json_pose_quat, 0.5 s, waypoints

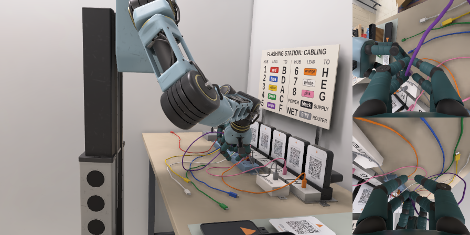R 334 -26 115, 0 57 -82, -100 0 0, 12, tips 19 -14 131, 19 14 131, -19 3 127, -19 -10 130. L 322 13 135, -6 -71 -70, -29 69 -67, 0, tips 19 4 131, 19 -8 132, -19 -12 129, -19 10 129. Base. Camera 148 -995 407, -1 98 -18, 100 2 3
{"right": {"position": [0.334, -0.026, 0.115], "rotation": [0.213, -0.675, 0.674, 0.212], "gripper": 0.012, "thumb": [0.019, -0.014, 0.131], "index": [0.019, 0.014, 0.131], "middle": [-0.019, 0.003, 0.127], "ring": [-0.019, -0.010, 0.130]}, "left": {"position": [0.322, 0.013, 0.135], "rotation": [0.086, 0.124, -0.914, 0.376], "gripper": 0.000, "thumb": [0.019, 0.004, 0.131], "index": [0.019, -0.008, 0.132], "middle": [-0.019, -0.012, 0.129], "ring": [-0.019, 0.010, 0.129]}, "base": [0.000, 0.000, 0.000]}

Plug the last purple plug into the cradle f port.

{"right": {"rotation": [0.213, -0.674, 0.675, 0.213], "middle": [-0.019, -0.010, 0.118], "ring": [-0.019, -0.001, 0.126]}, "left": {"gripper": 0.050, "thumb": [0.019, 0.033, 0.131], "index": [0.019, -0.033, 0.131], "middle": [-0.019, -0.033, 0.131], "ring": [-0.019, 0.031, 0.131]}}
